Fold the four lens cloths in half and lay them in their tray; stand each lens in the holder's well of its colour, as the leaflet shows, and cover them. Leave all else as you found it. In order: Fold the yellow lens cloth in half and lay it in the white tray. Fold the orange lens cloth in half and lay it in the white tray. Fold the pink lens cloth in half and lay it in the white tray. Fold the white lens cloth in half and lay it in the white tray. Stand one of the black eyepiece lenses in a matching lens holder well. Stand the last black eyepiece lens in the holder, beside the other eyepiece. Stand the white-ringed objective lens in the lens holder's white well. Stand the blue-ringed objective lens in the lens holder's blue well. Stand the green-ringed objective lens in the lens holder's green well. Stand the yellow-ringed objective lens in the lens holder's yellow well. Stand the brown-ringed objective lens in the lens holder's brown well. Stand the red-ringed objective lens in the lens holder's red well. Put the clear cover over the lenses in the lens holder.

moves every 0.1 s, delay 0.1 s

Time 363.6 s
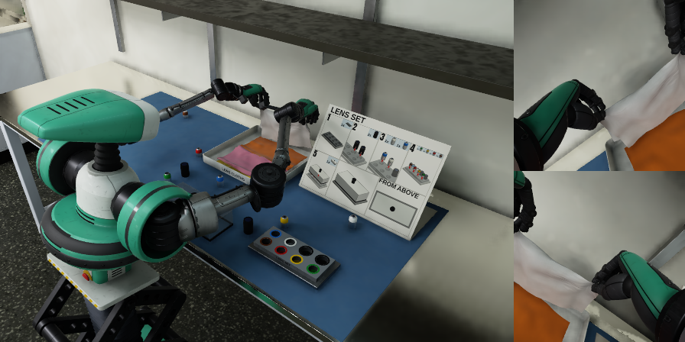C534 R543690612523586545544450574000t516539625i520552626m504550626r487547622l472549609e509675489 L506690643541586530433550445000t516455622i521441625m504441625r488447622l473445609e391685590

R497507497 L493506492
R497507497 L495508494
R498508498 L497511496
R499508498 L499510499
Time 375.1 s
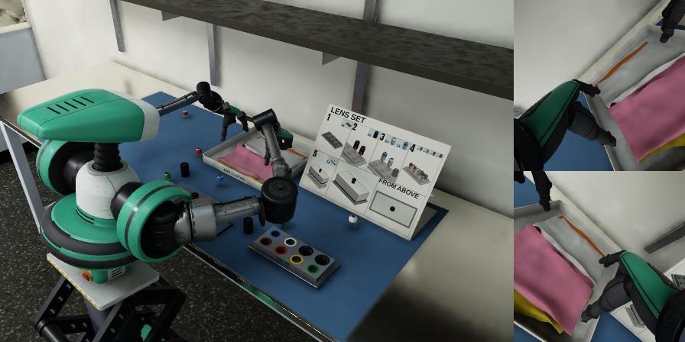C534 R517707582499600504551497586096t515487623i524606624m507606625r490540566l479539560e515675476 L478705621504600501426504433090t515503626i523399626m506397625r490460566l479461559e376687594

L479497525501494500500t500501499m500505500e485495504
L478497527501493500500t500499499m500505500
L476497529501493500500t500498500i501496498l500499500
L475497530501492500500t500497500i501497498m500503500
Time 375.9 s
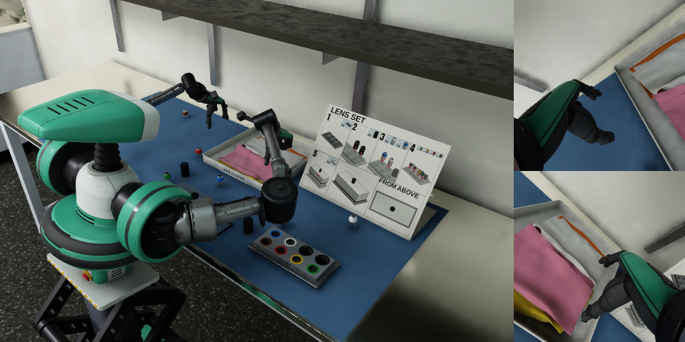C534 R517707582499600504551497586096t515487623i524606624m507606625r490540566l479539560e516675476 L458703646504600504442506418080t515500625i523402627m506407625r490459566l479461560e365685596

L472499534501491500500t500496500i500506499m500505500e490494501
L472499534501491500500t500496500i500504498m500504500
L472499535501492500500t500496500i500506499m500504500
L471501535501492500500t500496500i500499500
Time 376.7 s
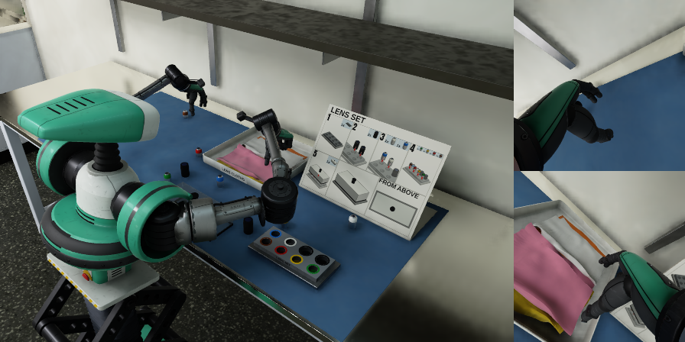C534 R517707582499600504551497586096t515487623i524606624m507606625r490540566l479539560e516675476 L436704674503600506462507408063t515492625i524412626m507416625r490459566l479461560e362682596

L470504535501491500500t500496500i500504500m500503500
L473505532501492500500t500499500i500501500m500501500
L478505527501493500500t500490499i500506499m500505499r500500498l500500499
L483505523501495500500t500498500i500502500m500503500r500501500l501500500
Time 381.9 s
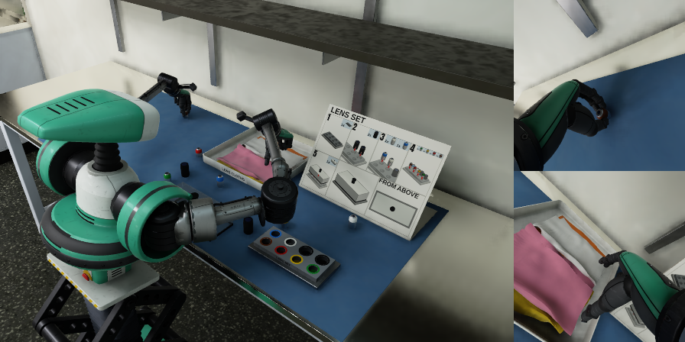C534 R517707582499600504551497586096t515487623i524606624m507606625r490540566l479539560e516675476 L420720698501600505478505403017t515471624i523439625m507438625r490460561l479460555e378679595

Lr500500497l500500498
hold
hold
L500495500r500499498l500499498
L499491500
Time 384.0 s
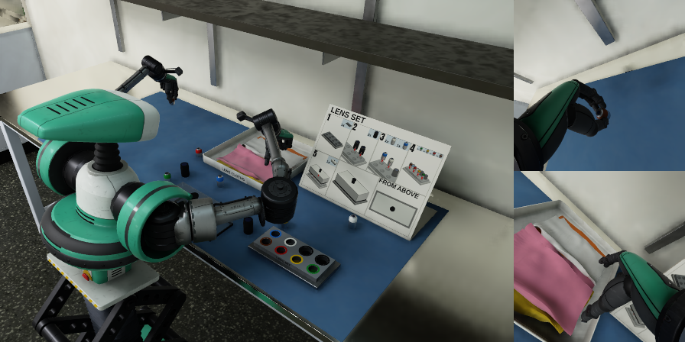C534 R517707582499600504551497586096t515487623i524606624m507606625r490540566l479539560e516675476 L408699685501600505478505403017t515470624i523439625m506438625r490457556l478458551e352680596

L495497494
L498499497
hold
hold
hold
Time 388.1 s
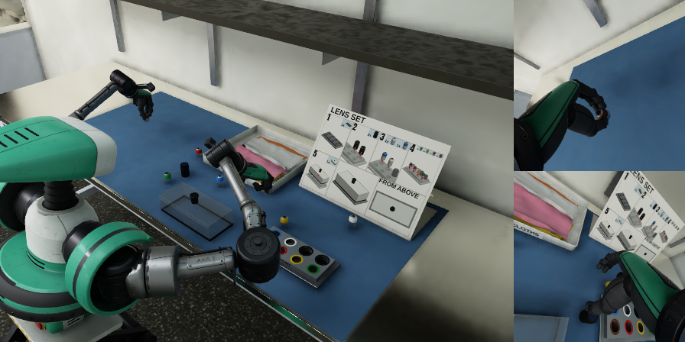C534 R498703517504600503585495552067t515506624i524588625m506589625r490540566l478539560e503672422 L391698645501600505478505403016t514470624i524440625m506437625r490457556l478458551e333680556

R494503478499516500500t500503500i500495500m500496500r499500500l501500500
R495503480499515500500t500501500i500495500m500495500
R495504481499514500500t500506500i500497500m500496500r500499500l500500501
R496505485499512500500t501518498i500492500m500492499r500500497l500500498
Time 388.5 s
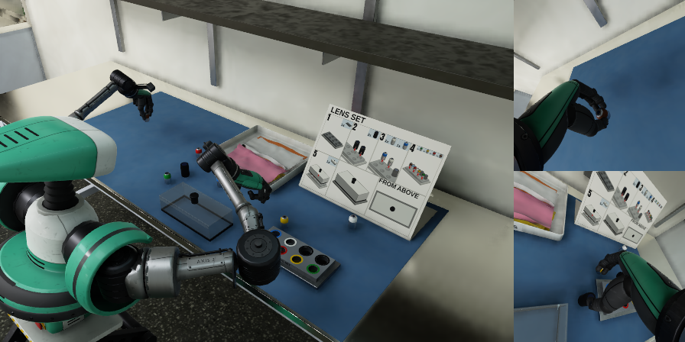C534 R496704507504600502595495531050t515516624i523581625m506581625r490540566l479539559e504673421 L391698645501600505478505403016t514470624i524440625m506437625r490457556l478458551e333680556

R497505488499509500500t500502500i500496500m500496500r501500500l500500501e500496499
R498505492499505500500t500502500i500496500m500496500r500501500l500500499
R499505495500503500500t499492501i500501500m500500501r500500502l500500501
R499507497
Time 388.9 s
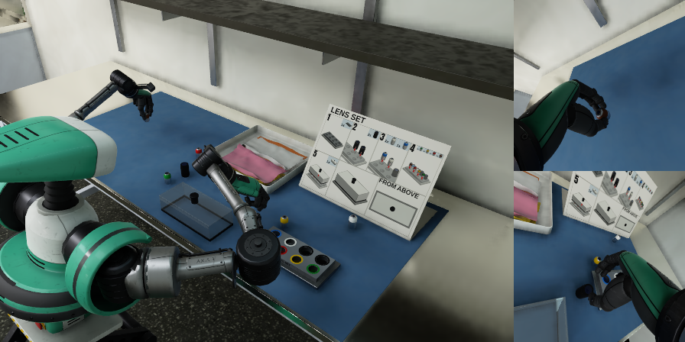C534 R495706505505600501597495525042t515520624i523577625m506577625r490540565l479539559e504672421 L391698645501600505478505403016t514470624i524440625m506437625r490457556l478458551e333680556

R500507498i500501500
R501507499t500499500
R501506499 Lt503489497i499507497
hold
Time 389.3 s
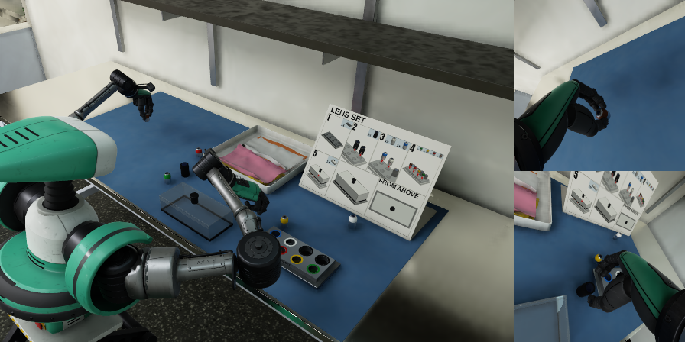C534 R496709504505600501597495524046t515516624i523578625m506578626r490540566l478539559e504673420 L391698645501600505478505403016t515470624i524440625m506437625r490457556l478458551e333680556

hold
hold
R499501500i500499500m500499500
R499504500t500501500i501500500
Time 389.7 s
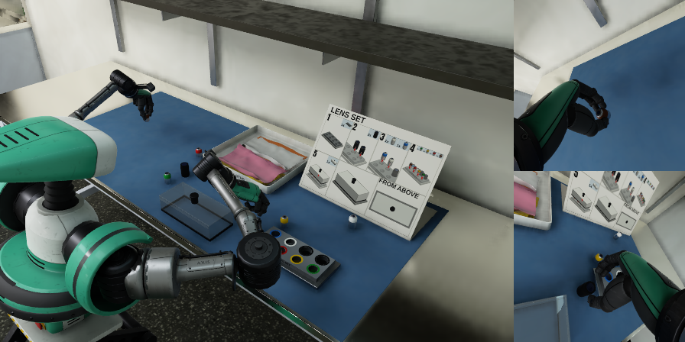C534 R495710504505600501597495524046t515516624i523577625m506577626r490540566l478539559e504673420 L391698645501600505478505403016t516470624i524440625m506438625r490457556l478458551e333680556

R499506500i500499500
R499507500i500498500m500499500
R499508500t500504500m500497500r500500499
R499509500t500502500i500498500m500498500r500501500
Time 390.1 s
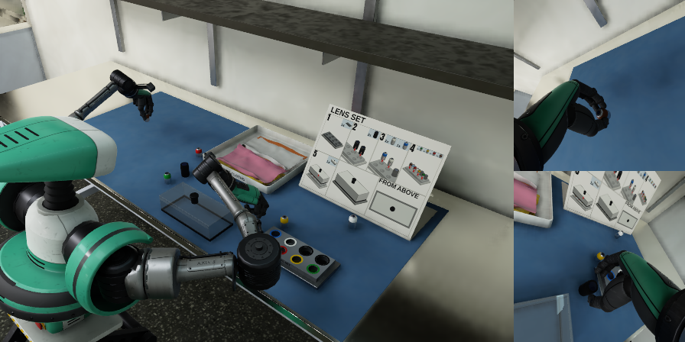C534 R495713504505600501597495524041t515519624i524576625m506575625r490540566l478539559e504674420 L391698645501600505478505403016t516470624i524440625m506438625r490457556l478458551e333680556

R499509500t500504500i500498500m500498500r500500499
R500509500t501500500i500499500r500500501
R500508500t500499500
R500507499t500499500i500499500
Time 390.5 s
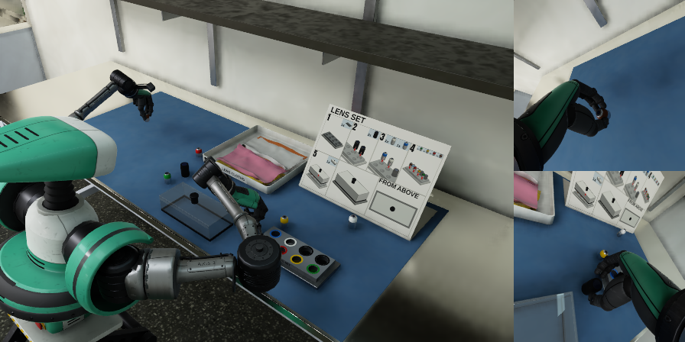C534 R495716504505600501597495524039t515520624i524574625m506574625r490540566l478539559e504676420 L391698645501600505478505403016t516470624i524440625m506438625r490457556l478458551e333680556

R500506499 Lt500489497
R500505500
hold
hold
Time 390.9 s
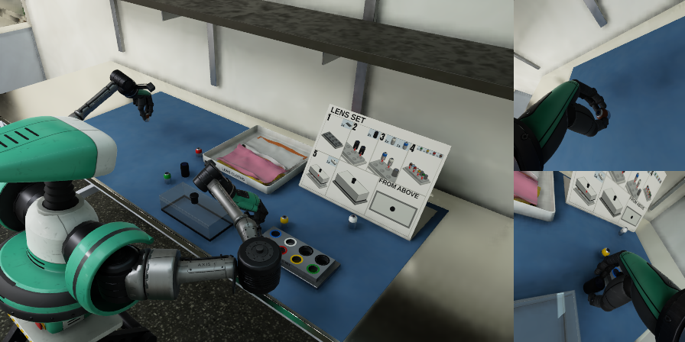C534 R495718504505600501597495524039t515519624i524573625m506574625r490540566l478539559e504677420 L391698645501600505478505403016t515470624i524440625m506438625r490457556l478458551e333680556

hold
Rt500503500i500499500m500499500
Rt500507499i500497500m500497499r500500498l501500499
Rt500502500i500499500m500499500r500500499l501500500
Rt500505499i500497499m500497499r500500499l500500499
R500500499t500503500i500496500m500496500r500500501l500500501
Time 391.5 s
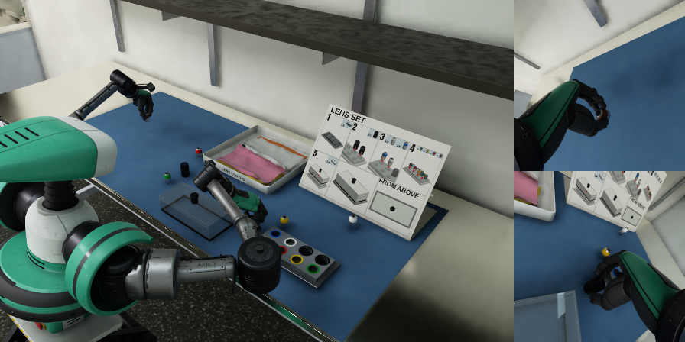C534 R495718504505600501597495524033t515524624i524571625m506572625r490540565l479539559e504677420 L391698645501600505478505403016t515470624i524440625m506438625r490457556l478458551e333680556

Ri500496500
Rt500503501i500497501m500496501
Rt500503500i500496500m500496500
Rt500504500i500495500m500495500
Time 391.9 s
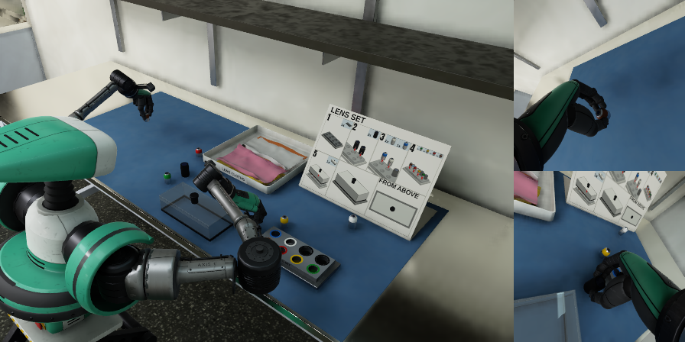C534 R495718504505600501597495524025t515527625i524567626m506567625r490540566l479539560e504677419 L391698645501600505478505403016t515470624i524440625m506438625r490457556l478458551e333680556

Rt500499500i500494500m500499500
Rt500504499i500499499m500499499
Rt500510498i499498499m500498499r500500498l500500498
Rt501513497i499498499m500496499r500500497l501500497
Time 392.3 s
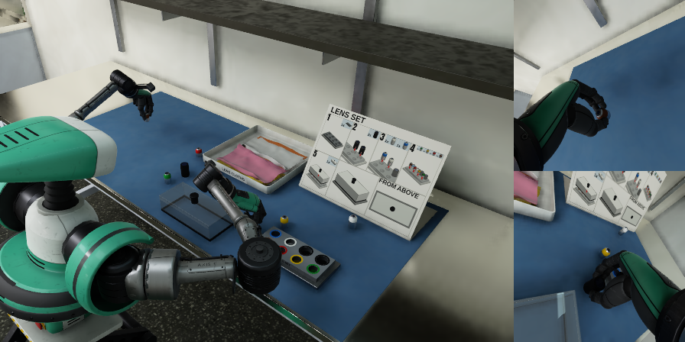C534 R495718504505600501597495524023t515527625i524565625m506566625r490540566l479539559e504677419 L391698645501600505478505403016t515470624i524440625m506438625r490457556l478458551e333680556

Rt501509498m500497499r500500497
Ri500495499m500495499r500500497l501501497
Rm500495498r500500497
Rt501508498r500500497l500500498
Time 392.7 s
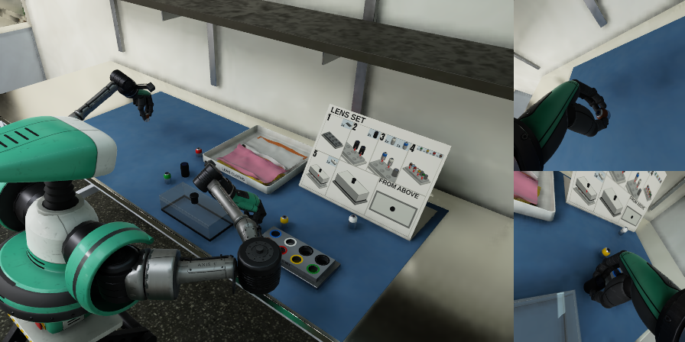C534 R495718504505600501597495524022t515528624i524565626m506565625r490540562l479540555e504677419 L391698645501600505478505403016t515470624i524440625m506438625r490457556l478458551e333680556

Rt500509498r500500497l500500498
Rl500500498
Rt501510498r500501497l500501498
Rl500501498
R500499500t501511497
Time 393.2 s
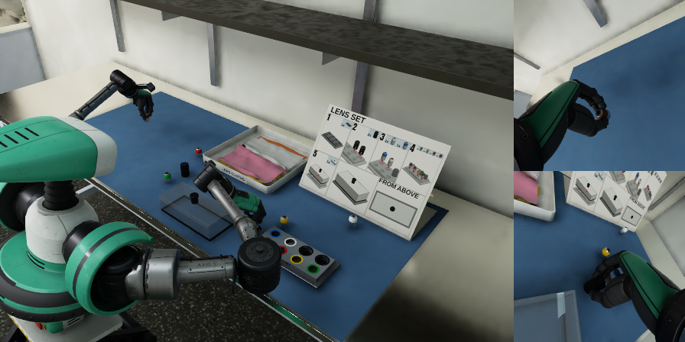C534 R495718504505600501597495524022t515528625i524565626m506565625r490541558l479540553e504677419 L391698645501600505478505403016t515470624i524440625m506438625r490457556l478458551e333680556

R500496500r499501499l500501499
R500493500i499495498l500501499
R500490499m500495498r500501499
R500489499r500501499
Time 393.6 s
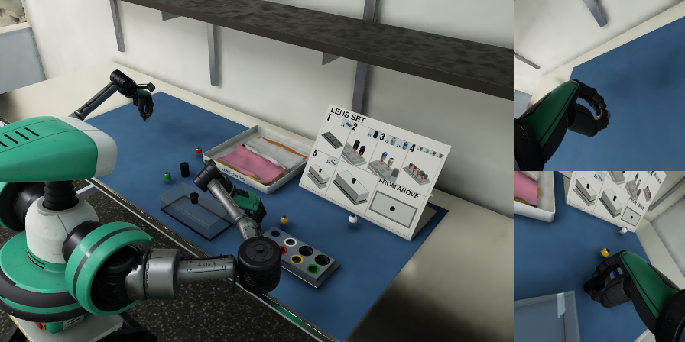C534 R495717504505600501597495524022t515528624i524565625m506566625r490542557l478542551e504676420 L391698645501600505478505403016t515470624i524440625m506438625r490457556l478458551e333680556

R500488499t501511497
R500488499i499494499m499494498r500501499
R501487498
R504486497
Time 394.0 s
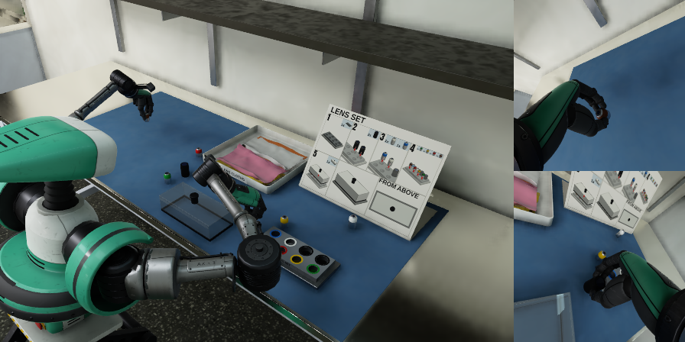C534 R495712504505600501597495524022t515528624i524565625m506565625r490543556l478542551e504674419 L391698645501600505478505403016t515470624i524440625m506438625r490457556l478458551e333680556

R510486493500501500500
R516486489
R522488485500502500500
R525490483500503500500
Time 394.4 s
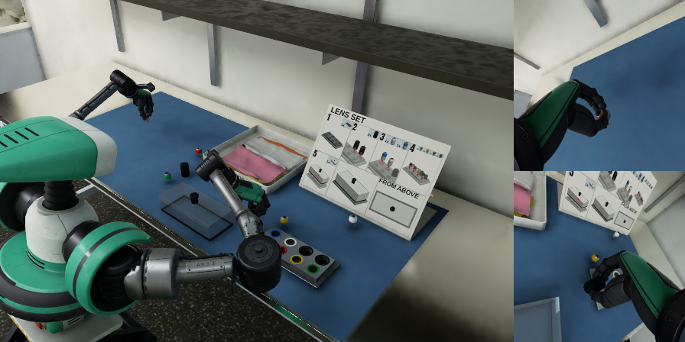C534 R501706500505600501597495523022t515528624i524565625m506565625r490543556l478542551e504673414 L391698645501600505478505403016t515470624i524440625m506438625r490457556l478458551e333680556

R527494481500504500500
R529497480500503500500
R532499478500504500500 Lt502489497i498507498
R534500477500504500500
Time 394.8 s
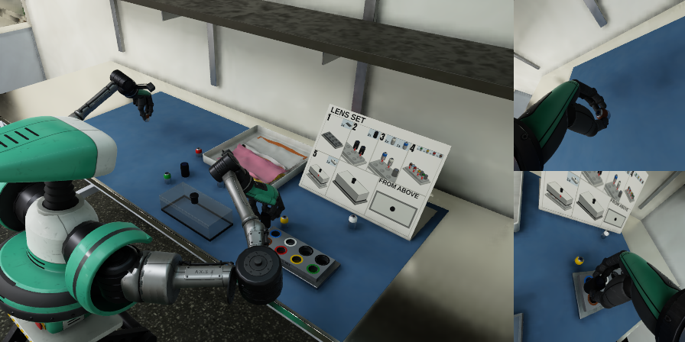C534 R511705493504600501598496519022t515528624i524565625m506565625r490543556l478542551e504673404 L391698645501600505478505403016t515470624i524440625m506438625r490457556l478458551e333680556

R535500476500505500500
R536500475500505500500
R536499475500505499500
R534499477500504499500
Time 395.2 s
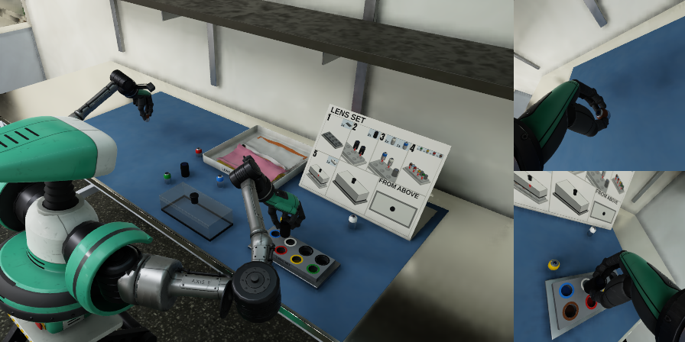C534 R527705482504600501599496512022t515528624i524565625m506565625r490543556l478542551e502674395 L391698645501600505478505403016t515470624i523440625m506438625r490457556l478458551e333680556

R531500479500503500500
R527500481500503500500
R523500483
R519500486
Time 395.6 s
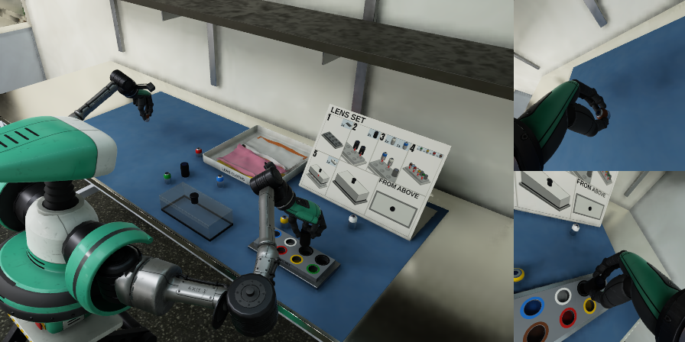C534 R538706475504600500600496508022t515528624i524565625m506565625r490543556l478542551e500674389 L391698645501600505478505403016t515470624i523440625m506438625r490457556l478458551e333680556

R515501488
R512502490
R510503492
R508504494
